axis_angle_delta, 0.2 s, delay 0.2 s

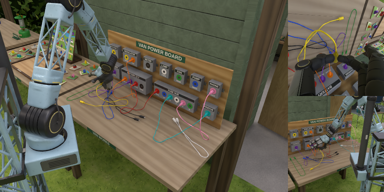R 398 528 169, -8 58 -81, -42 72 56, 6, tips 0 -16 160, 30 95 176, 0 14 161, -30 94 176. Base. Camera 178 -888 985, 29 79 -54, 94 -34 1

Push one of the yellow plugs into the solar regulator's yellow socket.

position: -5.2 -4.8 -5.5; rotation: -0.88 -0.47 0.02 16.3; gripper: 0.0; thumb: 0.0 2.5 -1.8; index: 0.0 0.0 0.0; middle: 0.0 -3.6 -2.9; ring: 0.0 0.1 0.0
base: 0.0 0.0 0.0
